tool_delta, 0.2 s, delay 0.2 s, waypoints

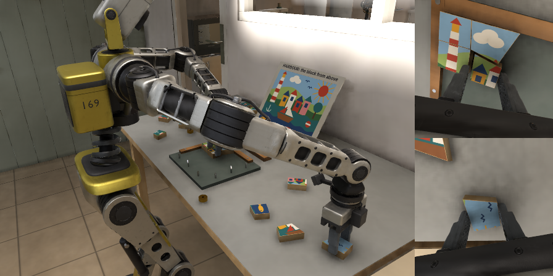R 284 577 624, 0 100 0, 75 0 66, 44. L -2 559 1112, -11 98 18, 49 21 -85, 46. Base. Camera 601, -2 42 91, 100 5 0

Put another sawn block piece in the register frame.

R500500501500500501499 L502495501500500500500 B500500500
